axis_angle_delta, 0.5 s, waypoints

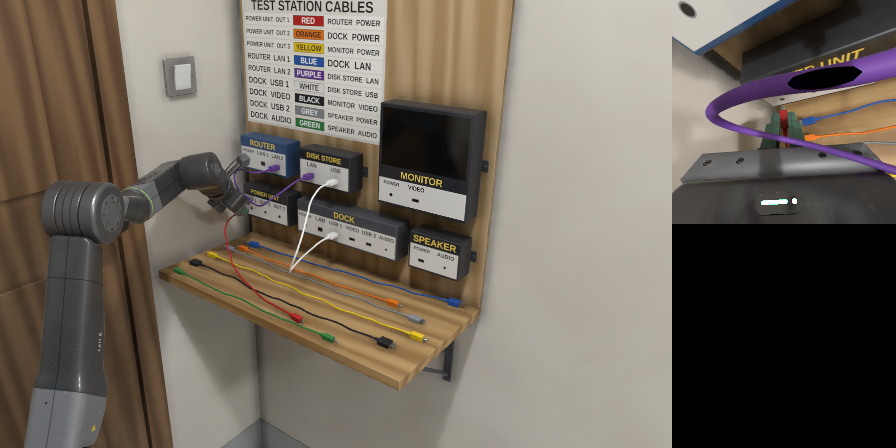R 728 284 909, 70 25 -67, 1 -94 -34, 11. Base. Camera -201 -777 1426, 72 58 -37, 63 -78 0

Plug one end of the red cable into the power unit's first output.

position: 1.3 0.1 0.0; rotation: -0.20 -0.63 -0.75 0.7; gripper: 0.0
base: 0.0 0.0 0.0
